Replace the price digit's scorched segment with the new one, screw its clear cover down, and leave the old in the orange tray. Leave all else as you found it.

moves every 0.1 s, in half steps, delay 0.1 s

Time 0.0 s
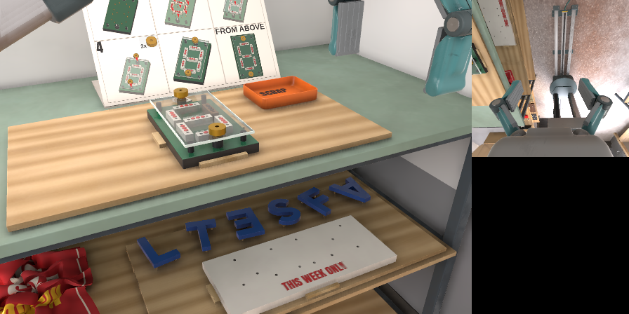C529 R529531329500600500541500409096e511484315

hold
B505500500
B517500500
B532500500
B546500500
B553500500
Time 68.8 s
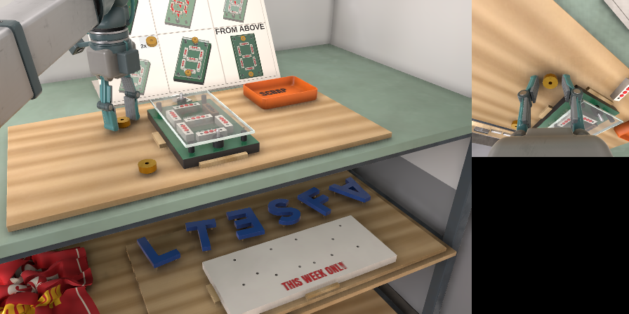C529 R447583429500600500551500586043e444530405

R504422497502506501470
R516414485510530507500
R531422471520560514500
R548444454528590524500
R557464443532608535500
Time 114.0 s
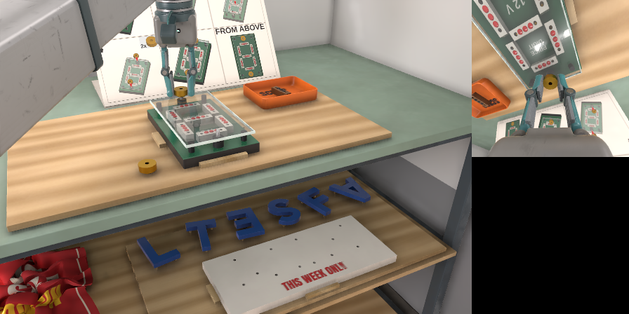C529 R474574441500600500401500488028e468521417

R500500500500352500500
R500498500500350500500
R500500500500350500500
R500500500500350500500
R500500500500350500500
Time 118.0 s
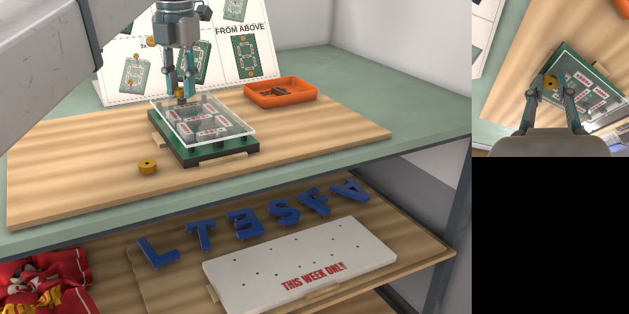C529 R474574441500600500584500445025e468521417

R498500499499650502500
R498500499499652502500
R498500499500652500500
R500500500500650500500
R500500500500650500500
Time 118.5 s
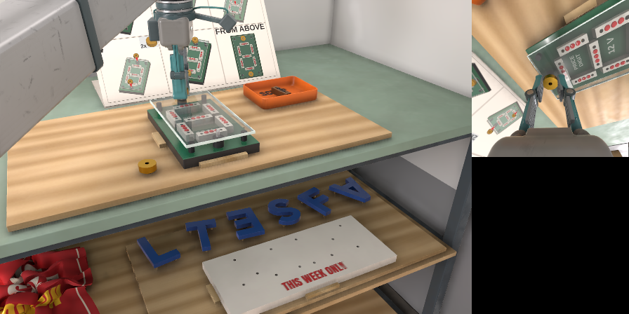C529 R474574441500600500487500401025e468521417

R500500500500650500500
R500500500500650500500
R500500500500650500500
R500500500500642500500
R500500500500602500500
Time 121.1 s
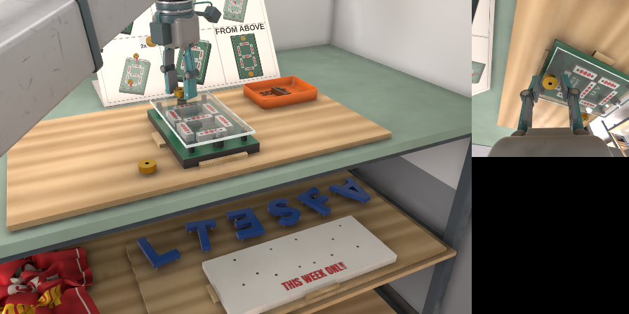C529 R474574441500600500584500446037e468521417

R500500500500350500500
R500500500500350500500
R500500500500350500500
R500500500500350500500
R500500500500350500500
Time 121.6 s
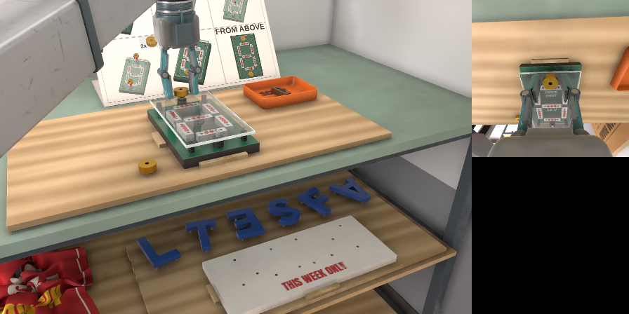C529 R474574441500600500586500552037e468521417

R500500500500350500500
R500500500501350498500
R500500500501350498500
R500500500500350500500
R500500500500348500500
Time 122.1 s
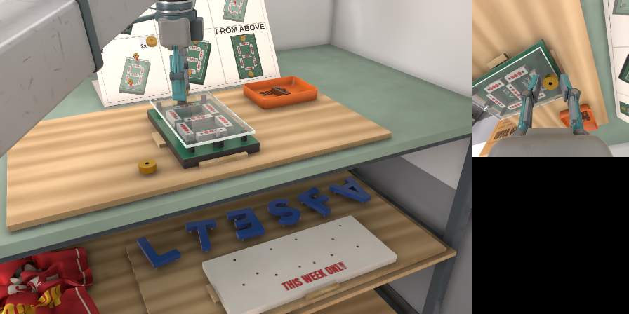C529 R474574441500600500491500600037e468521417

R500500500500348500500
R500500500500366500483
R500500500500450500500
R500500500500544500500
R500500500500614500500
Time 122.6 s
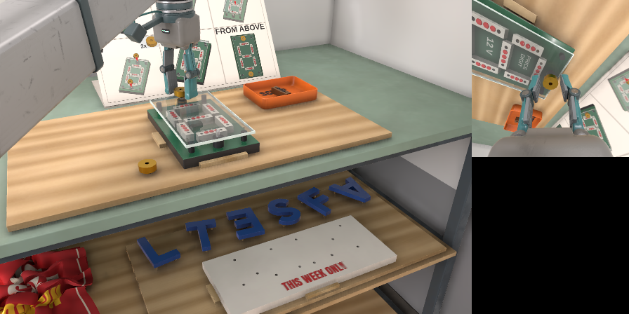C529 R474574441500600500422500562037e468521417

R500500500500640500500
R500500500500648500500
R500500500500650500500
R500500500500650500500
R500500500500650500500
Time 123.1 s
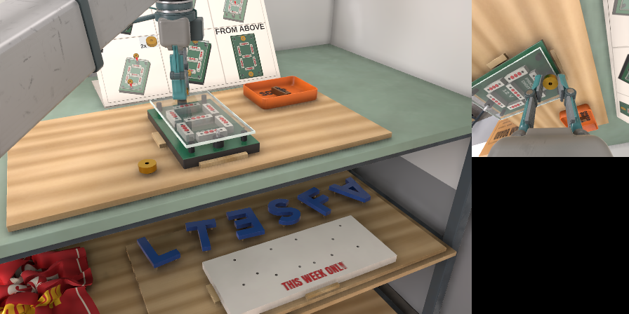C529 R474574441500600500513500599027e468521417

R500500500500650500500
R500500500500650500490
R500500500500650500500
R500500500500652500500
R500500500500652500500
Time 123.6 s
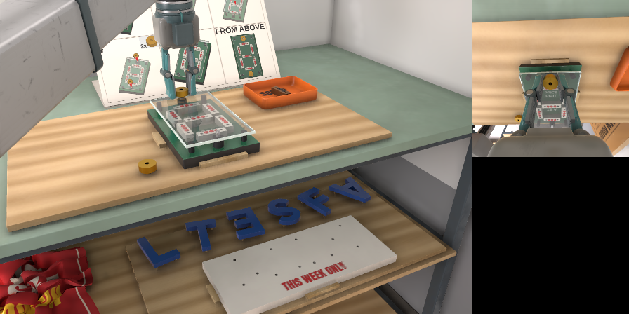C529 R474574441500600500595500531026e468521417

R500500500500650500500
R500500500500650500500
R500500500500650500500
R500500500500650500500
R500500500500650500500
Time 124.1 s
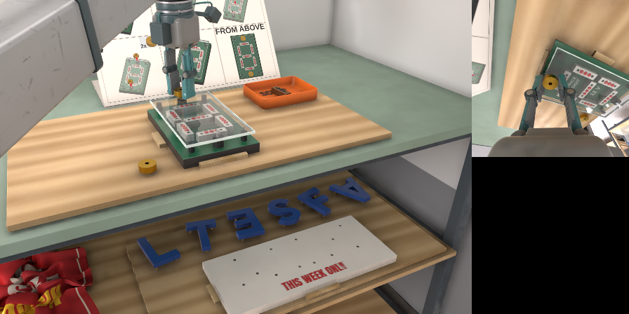C529 R474574441500600500577500436026e468521417

R500500500500650500500
R500500500500652500500
R500500500500652500500
R500500500500650500500
R500500500500650500500
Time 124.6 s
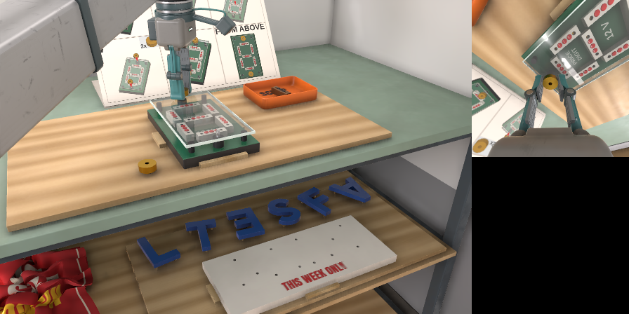C529 R474574441500600500476500403026e468521417

R500500500500650500500
R500500500500650500500
R500500500500642500500
R500500500500602500500
hold
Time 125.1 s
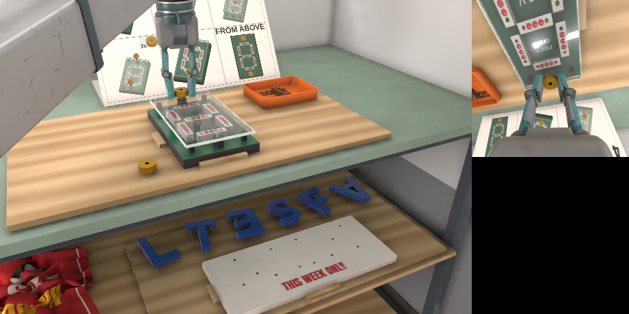C529 R474574441500600500401500487026e468521417

hold
hold
hold
hold
R500500500500452500510
R500500500500402500500
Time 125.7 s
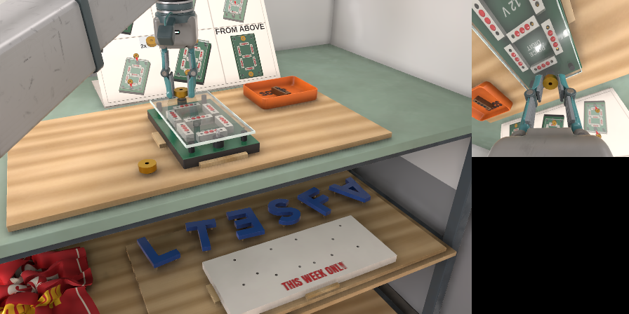C529 R474574441500600500400500501026e468521417

R500500500500364500500
R500500500500352500500
R500500500500350500500
R500500500500350500500
R500500500500350500500
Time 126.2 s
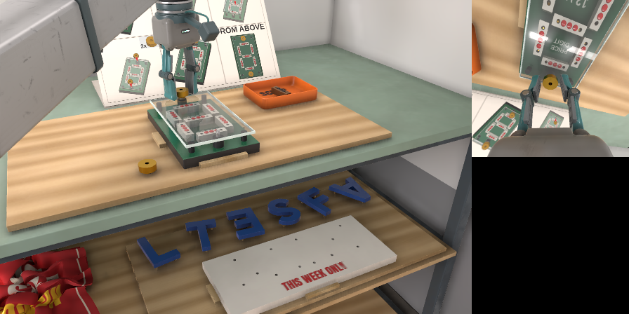C529 R474575441500600500437500423037e468521417

R500500500500350500500
R500500500500350500500
R500500500500350500500
R500500500500350500500
R500500500500350500500
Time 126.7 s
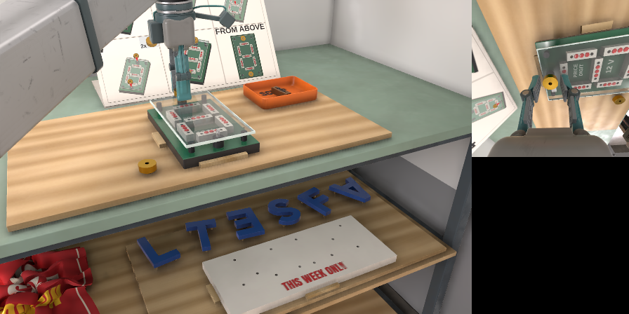C529 R474574441500600500542500409037e468521417

R500500500500350500500
R500500500500350500500
R500500500500350500500
R500500500500348500500
R500500500500348500500
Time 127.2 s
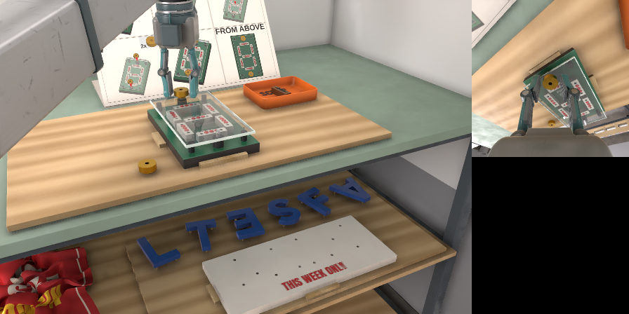C529 R474574441500600500600500498037e468521417

R500500500500350500500
R500500500500350500500
R500500500500350500500
R500500500501350498500
R500500500501350498500
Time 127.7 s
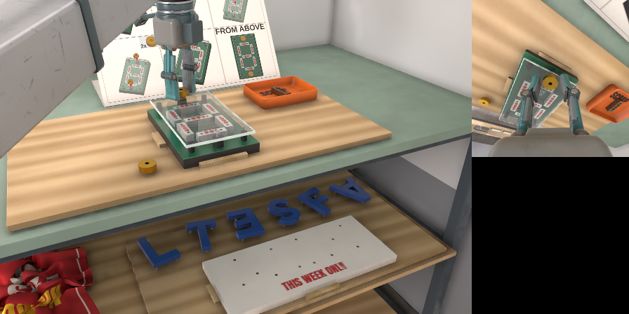C529 R474574441499600500555500584037e468521417

R500500500500350500500
R500500500500350500500
R500500500500350500500
R500500500500366500486
R500500500500448500500
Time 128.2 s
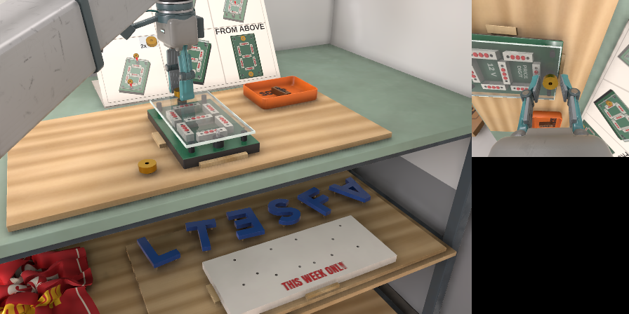C529 R474574441500600500439500580037e468521417

R500500500500544500500
R500500500500614500500
R500500500500642500500
R500500500500648500500
R500500500500650500494
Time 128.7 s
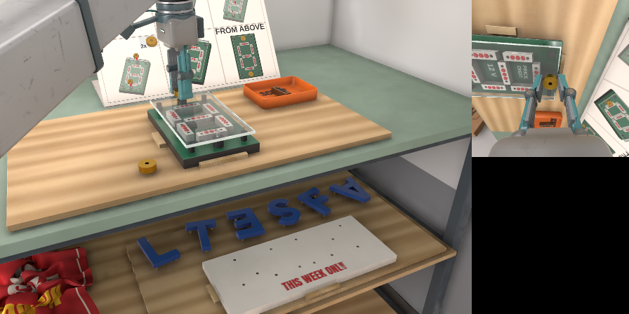C529 R474574441500600500459500591027e468521417

R500500500500650500500
R500500500500650500500
R500500500500650500500
R500500500500650500500
R500500500500650500500
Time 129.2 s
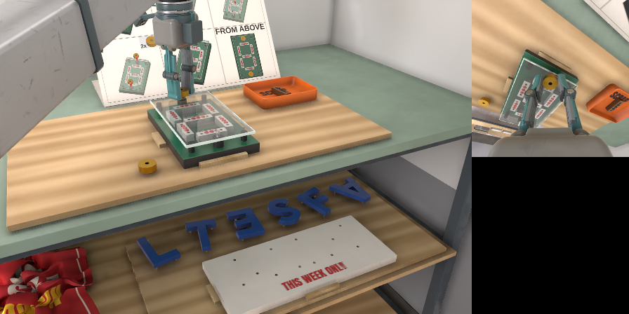C529 R474575441500600500564500577027e468521417

R500500500500650500500
R500500500500652500500
R500500500500652500500
R500500500500650500500
R500500500500650500500
